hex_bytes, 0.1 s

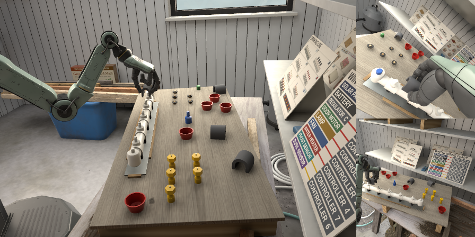R -170 414 1163, 0 100 0, 100 0 -1, 35, tips 20 28 148, 31 81 150, 8 82 149, -14 51 67. Base. Camera 1264, -3 44 90, 100 7 0

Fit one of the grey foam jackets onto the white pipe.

7FE805869800800800D3A800800800800800800800800800800800800800800800
